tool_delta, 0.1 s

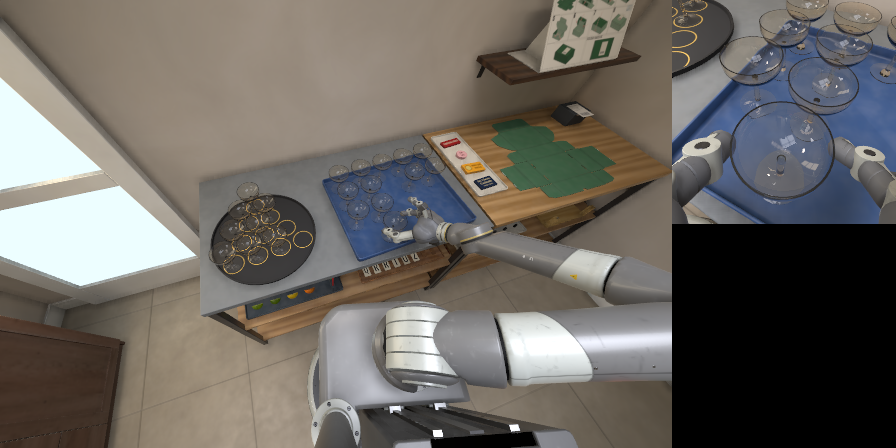R 223 736 490, -58 57 58, 70 0 71, 84, tips 0 -56 176, 30 103 172, 0 51 178, -30 104 172. Camera 859, 0 84 55, 100 0 0

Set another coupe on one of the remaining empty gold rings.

R527482483507500495485t500505500i500496501m500492500r500497501
